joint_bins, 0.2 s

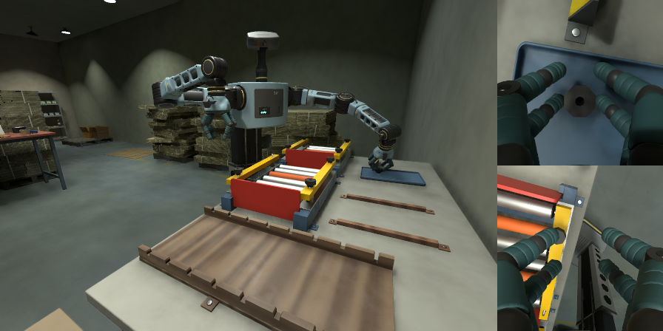R joints 81 100 -64 122 -79 103 -16, 332 -420 261, 0 0 -100, -78 -63 0, 39, tips 19 -28 131, 19 28 131, -19 28 131, -19 -28 131. L joints 83 35 -114 53 -94 88 57, 516 406 28, -30 40 -87, 81 59 0, 25, tips 19 20 131, 19 -21 131, -19 -24 131, -19 24 131. Torso joints 810. Base. Camera 1033 -791 379, -78 55 -28, 58 81 -3

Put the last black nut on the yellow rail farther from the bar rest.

128 128 128 128 128 128 128 90 128 128 128 128 128 128 128 128 128 128 128 128 128 128 128 128 128 128 128 16 128 123 126 128 135 125 128 136 125 128 121 125 128 128 128 128
